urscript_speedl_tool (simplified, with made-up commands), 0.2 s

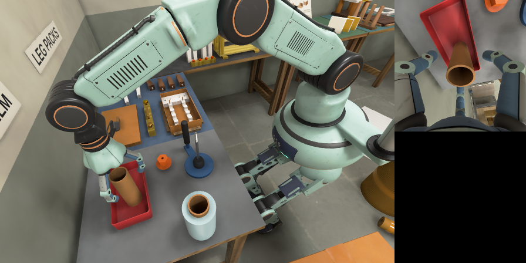R -243 447 278, 0 100 0, 87 0 -49, 95, tips 0 -56 147, 48 27 147, -48 28 147. Base. Camera 578, -5 71 71, 100 7 0

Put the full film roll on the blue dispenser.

speedl(in_tool([0.000, 0.000, 0.000, 0.00, 0.00, 0.00]), a=5)
rq_move(74)
set_thumb([0.000, 0.000, 0.000])
set_index([0.000, 0.000, 0.000])
set_middle([0.000, 0.000, 0.000])
set_base([0.000, 0.000, 0.00])
